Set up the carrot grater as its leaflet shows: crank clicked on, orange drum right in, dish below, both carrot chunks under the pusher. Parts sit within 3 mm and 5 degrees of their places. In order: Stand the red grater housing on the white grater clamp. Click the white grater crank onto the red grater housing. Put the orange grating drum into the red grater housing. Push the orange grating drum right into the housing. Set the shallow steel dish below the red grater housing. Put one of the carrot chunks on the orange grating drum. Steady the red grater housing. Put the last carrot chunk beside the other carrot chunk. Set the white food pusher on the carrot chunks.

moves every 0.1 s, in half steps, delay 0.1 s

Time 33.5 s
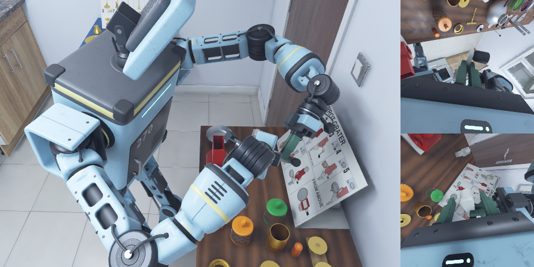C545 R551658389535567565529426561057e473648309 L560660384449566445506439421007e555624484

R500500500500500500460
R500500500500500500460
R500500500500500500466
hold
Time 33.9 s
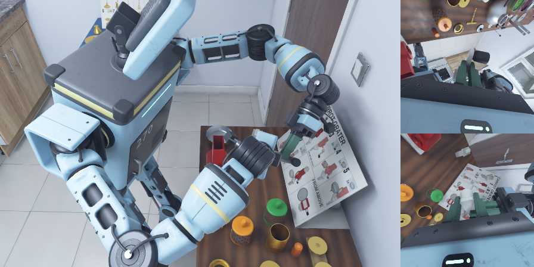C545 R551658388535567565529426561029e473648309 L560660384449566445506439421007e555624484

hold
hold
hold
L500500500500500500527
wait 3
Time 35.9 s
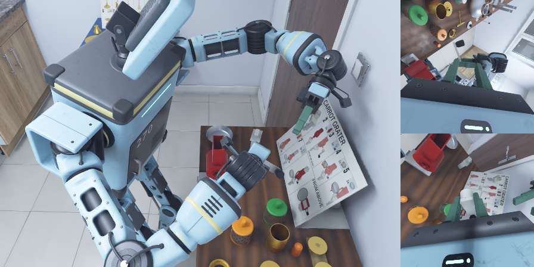C545 R543671392527563573555428543029e469657307 L571649399451557434474418448038e555627500

R469550514520514529500 L505502517475514480500
R467552515519514531500e475528493 L507504517475514480507
R469552514518514529500 L507502517474514478500
R469550514516514530500 L505500517474514478507
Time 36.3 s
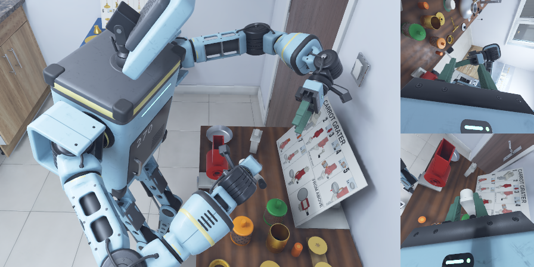C545 R536682396522558579574437526029e464663306 L572650403452551429456416469052e555632506

R467552513517512532500 L506502519474512478500
R469548514515510533500 L507500517474512478506
R469552514515510533500 L507502517474512478500
R469552514515510533500 L505502517476512477507
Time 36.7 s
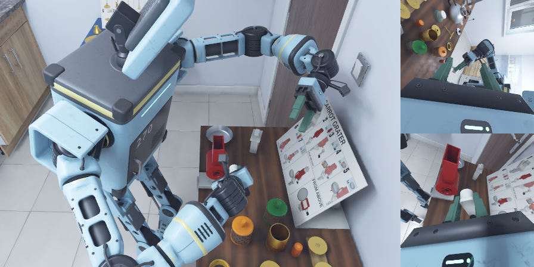C545 R529694399515553584589456512029e460670306 L573650407453544424440420491065e554638511

R467550513513510533500 L507502517475510475500
R468550513513510533500 L507500517474510474508
R469552514513510533500 L507502519476508473500
R468554517511510534500 L507502517477508475508
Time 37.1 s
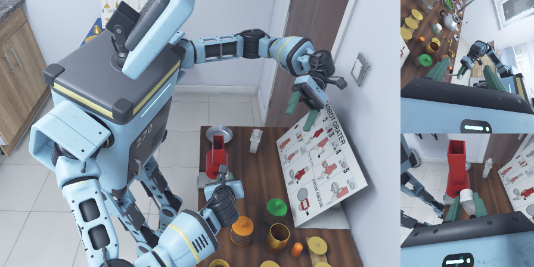C545 R522705402509547588598479502029e455677307 L575650411455539419426433510080e553642516

R470556523511508534500e493526509 L507502517477508475500
R477556529509506527500 L504502516478506477504e493512520
R487548533504504516500 L505500513482504481500
R494532528503502507500 L504498509489502489500
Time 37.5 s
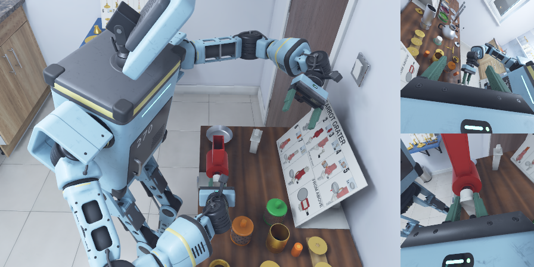C545 R517716408504542591600498496029e455683310 L576650414457533416417450523092e552645520

L501502504
R499502503500500500500
hold
hold
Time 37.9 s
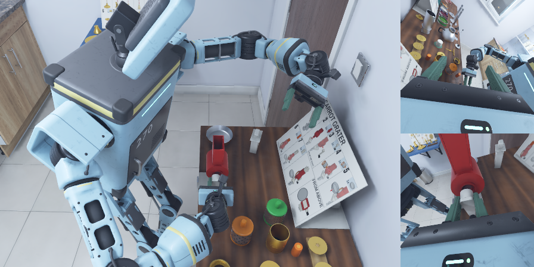C545 R517718410504542591600500496029e455684311 L576651414457532415416451524092e551646520

hold
R506496504498498501500
R512494508497496503500
R509496512
R503500512
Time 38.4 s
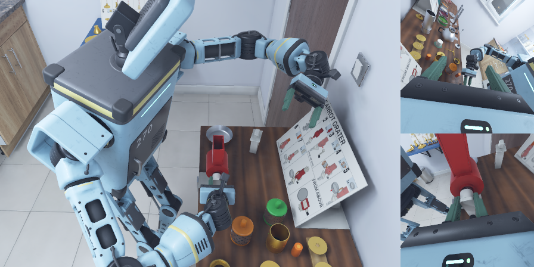C545 R518717411502543590600501498029e459684313 L576651414457532415416451524092e551646520

R501500514
R500500515
R500500515
R500500522
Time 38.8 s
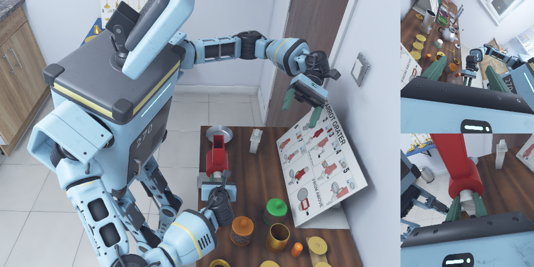C545 R519717413501544590600502498029e460684313 L576651414457532415416451524092e551646520

R500502526502500499500
R498504529
R498504529
R500506526
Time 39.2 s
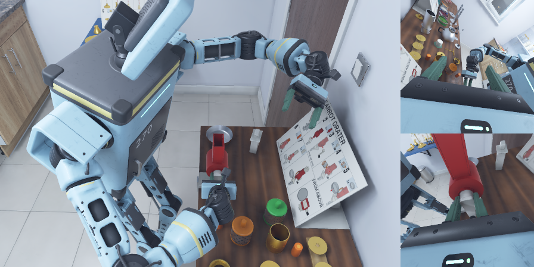C545 R519717414501544590600501498029e461683314 L576651413457532415416451524092e551646520

R500506517
R500506504
R499506496
R499504487
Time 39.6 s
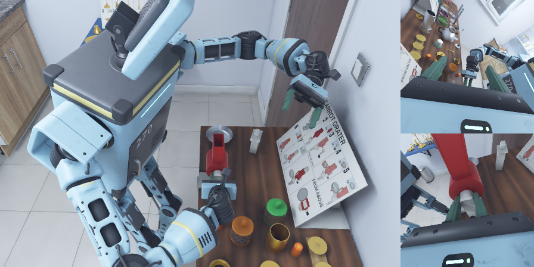C545 R519717414501543590600501498029e460684314 L576651414457532415416451524092e551646520

R500504483
R501502480
hold
hold
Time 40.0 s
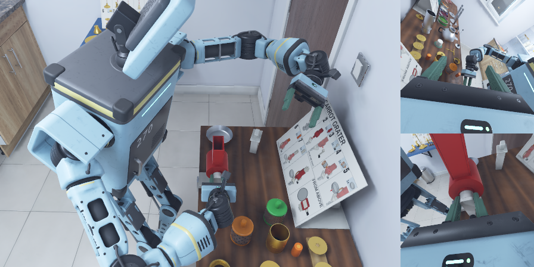C545 R518718412501542591600501498029e458684313 L576651415457532415416451524092e551646520

hold
hold
hold
R502498499
R501498508498500501521
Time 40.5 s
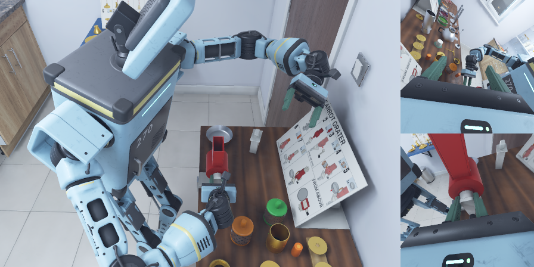C545 R519718412501543590600501498029e459684313 L576650414457532415416451524092e551646520

hold
hold
hold
R500498496 L500500500499502498500
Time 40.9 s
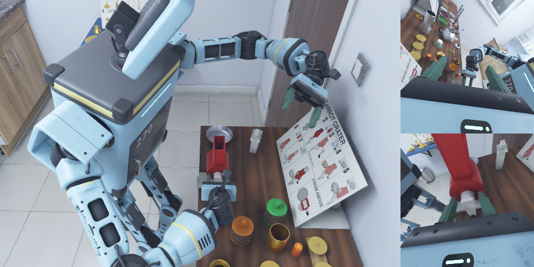C545 R519717413501543590600502498050e459684313 L576651414457532415416451524092e551646520

R501486470 L501500504493504492500
R500474442496500500500 L504500509487504484500
R506470429485500500500 L504502516482504477500
R514474432474500500500 L504500516479506474500
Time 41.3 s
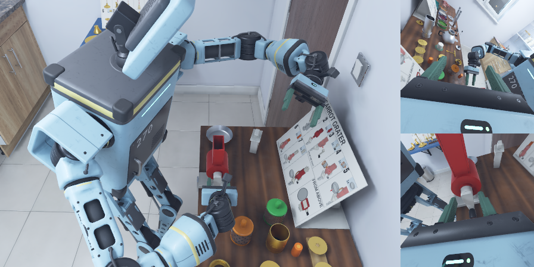C545 R519713402501548588600501498050e456679308 L577651416458529414412463530092e551648522

R519482445468500500500 L507502517477506475500
R520490460465498499511 L507502517477504475500
R521492466463498500500e533444496 L505502517477504475500
R521492466463500500513e533444497 L504500516479504474500
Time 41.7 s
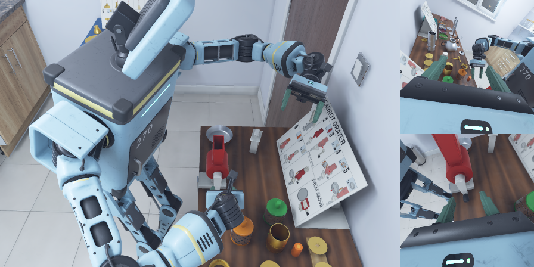C545 R523710393501566575600500499061e459670306 L578651419459522411409484538092e549652524

R522492463463500500500 L504500511484502481500
R520492464464498501508 L503502507490502487500
R522490463463498500500 L501498504495502493500
R519492462463498500509 L501500502
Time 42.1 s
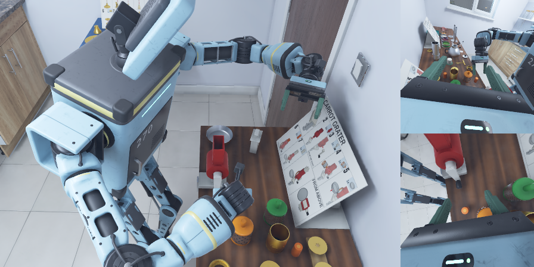C545 R528708384501586552600500499078e468657307 L579651422460518410409500541092e548655526

R519490462465500499500
R521488461463500500505
R520488464464498501500
R520490464464498501500
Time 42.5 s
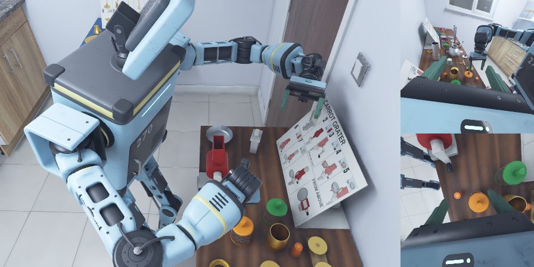C545 R532706376500596527600500500092e474648310 L578651422460518410409500541092e548655526

R519492462463498500500
R518498465465498499500
R516516474474500500500
R509532484485500500500
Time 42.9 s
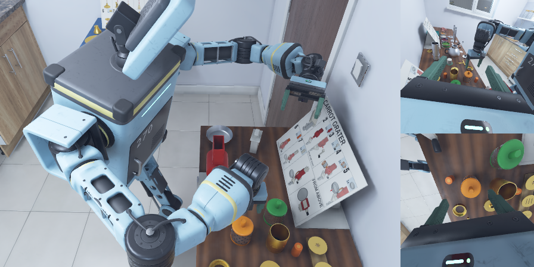C545 R536706369500600503600500501092e480643314 L579651422460518410409500541092e548655526

R503524492494500500500
R501508497
hold
hold
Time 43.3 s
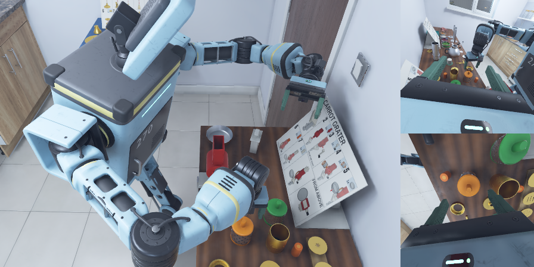C545 R536710368500600500600500501092e481645315 L579651422460518410409500541092e548655526

hold
R503528503
R506554504e509522512
R504566505
R506562504
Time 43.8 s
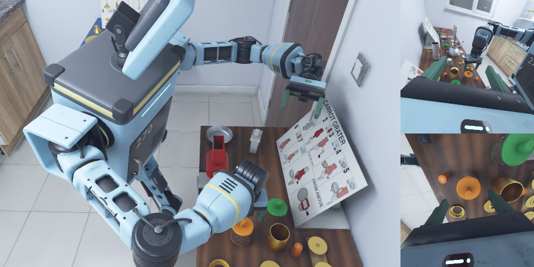C545 R537717369500600500600500501092e482649317 L579651422460518410409500541092e548655526

R501562504
R501556502
R500548500
R500540500
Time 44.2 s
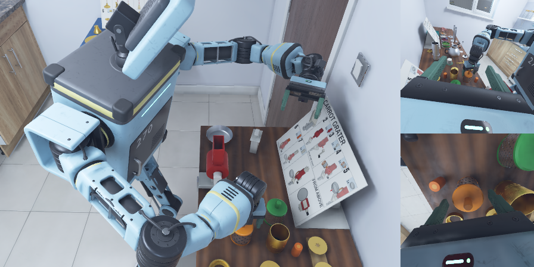C545 R538730369500600500600500501092e483655319 L579651422460518410409500541092e548655526

R500522500
hold
R500500500
R500500500500500500460
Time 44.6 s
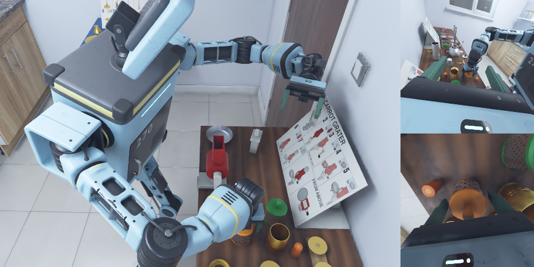C545 R538734369500600500600500501092e483657319 L579651422460518410409500541092e548655526

R500500500500500500460
R500500500500500500460
R500500500500500500460
R500494500500500500490 L495502498
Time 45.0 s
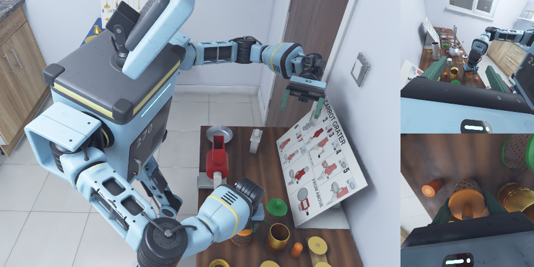C545 R538734369500600500600500501069e483657319 L579651422460518410409500541092e548655526

R501464502502500499490 L475510486
R504430505507500497490 L455518475
R509414512518502491500 L439522466
R510418520528502489500 L433526462
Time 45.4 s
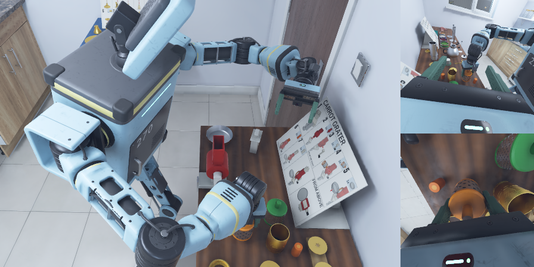C545 R538724370502600504600498501069e482653317 L572654418460518410409500541092e547656527

R514430525533502487500 L442520467498500501500
R515440526535502486500 L459516478e496502506
R514442525535502486500 L481508490e500498504
R514440525537502485500e471502475
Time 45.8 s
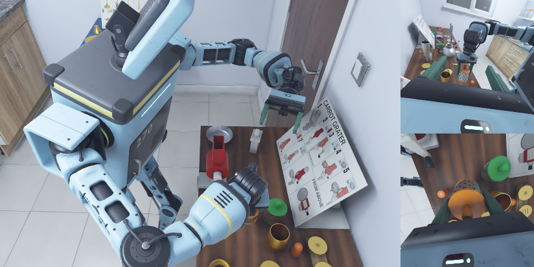C545 R542707376514594531599487497069e474651310 L561658412460517410409500540092e546658529

R514442525537502485500 L500502500
R516438524535502484500
R513442523535502486500
R513440523535502486500 L500500500
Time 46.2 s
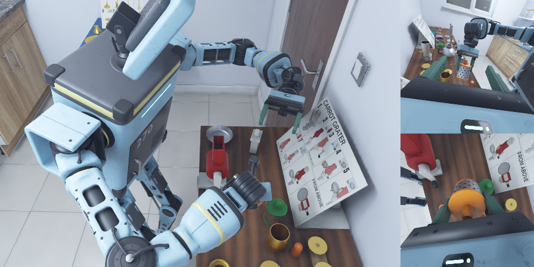C545 R545694381524580555597477490069e468653306 L561658412460517410409500541092e546658529

R515438522535502486500
R514438525535500486500
R513440523537500485500
R513438521537502485500
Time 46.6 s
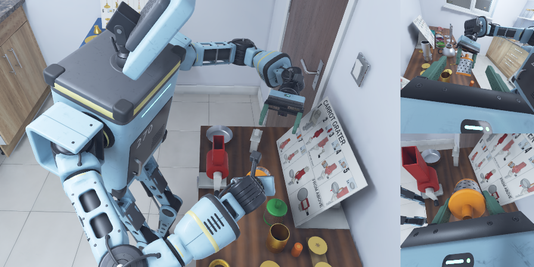C545 R548682386531563571594471484069e466656305 L561658412460517410409500541092e546658529

R513438521535502486500
R513436521535500486500
R513436521535500486500
R512440519536502488500
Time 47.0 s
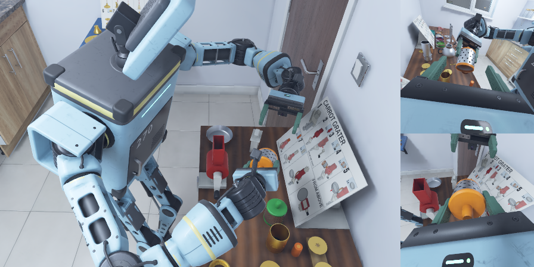C545 R551667390538534586590467474069e464664306 L561658412460517410409500541092e546658529

R510450513529502491500
R506466510520500492500
R502480506e501506504
R501494502504500499500e500498500
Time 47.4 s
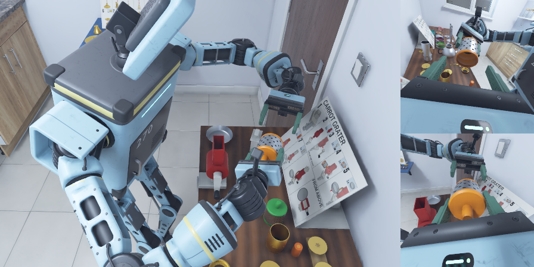C545 R552659393540518590588466468069e464669308 L561658412460517410409500541092e546658529

hold
hold
B500500501
B499500511
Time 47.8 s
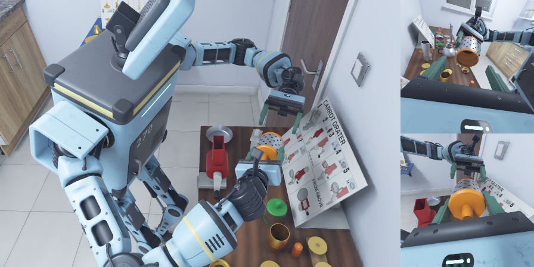C545 R552659393540518590588466468069e464669308 L561658412460517410409500540092e546658529

R500500500 B498499528
B497498545
B496498556
B496498558
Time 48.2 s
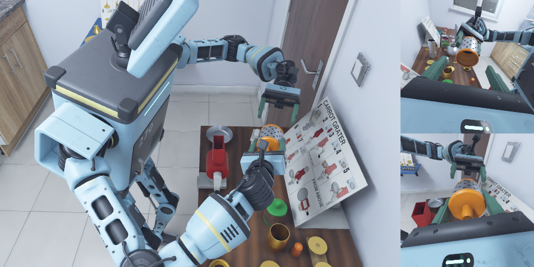C545 R555659406529518594592466478069e478669312 L561658426471517406404500529092e533658541

B496498552
B497499538
B499500519
hold
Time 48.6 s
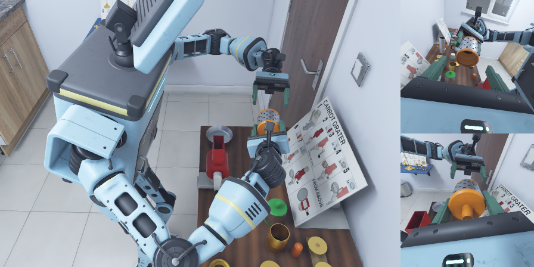C545 R556659420517518597593466489069e491669317 L560658441483517403402500518092e518658551

hold
hold
hold
hold
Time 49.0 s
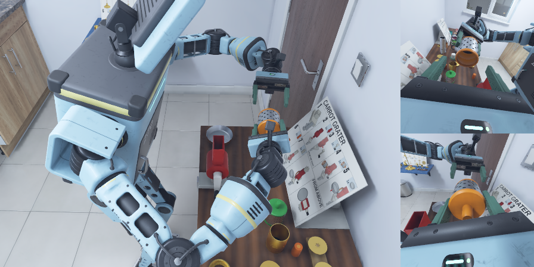C545 R557659420518518597593466489069e491669317 L560658440482517403402500518092e519658550

hold
hold
L494508474498502501500
L489516451496502501500
L489520440496502501500
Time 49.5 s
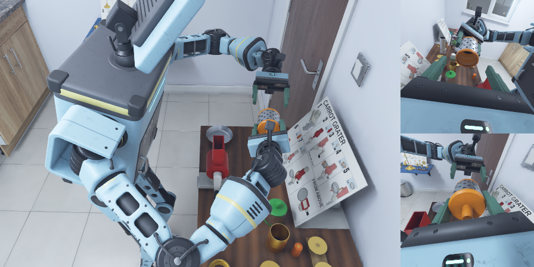C545 R557659420518518597593466489069e491669317 L560658438482516403402500518092e519659549

L490514444
L492510452
L492506462
L494504479
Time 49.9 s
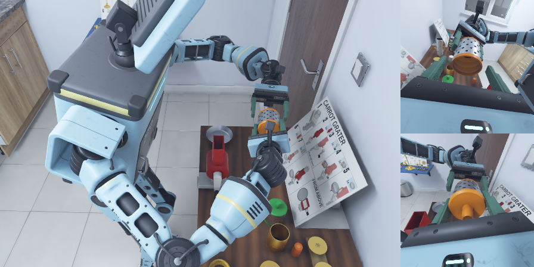C545 R557659420518518597593466489069e491669317 L557662425481515403402500519092e524662541

hold
hold
L501500502499500498460
L502500499499500498460
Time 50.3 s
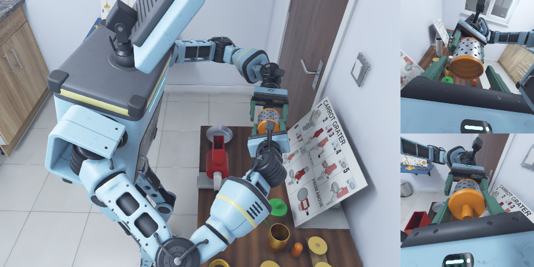C545 R557659420518518597593466489069e491669317 L557662424481515403402500519092e525663541

L502500499500500500460
L500500500500500500460
L498500501500500500490
L498500501500500500490
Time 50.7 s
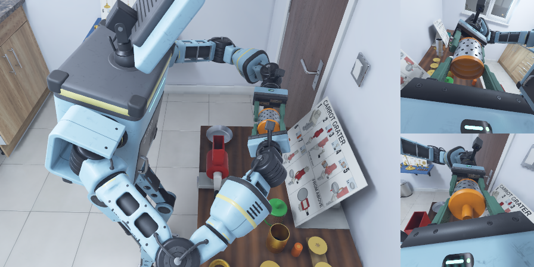C545 R557659420518518597594466489069e491669317 L557662424481515403402501519069e525663541

L500498500500500500490
hold
L500500500
hold
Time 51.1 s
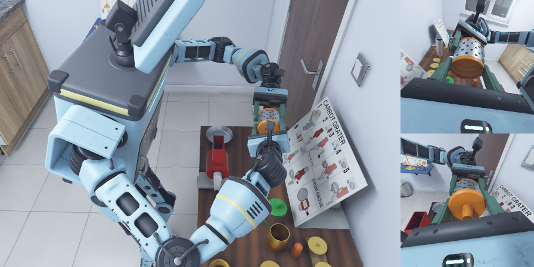C545 R556659420517518597594466489069e491669317 L557662424481515403402501519069e525663541

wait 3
R500500500500500500523
hold
hold
R500500500
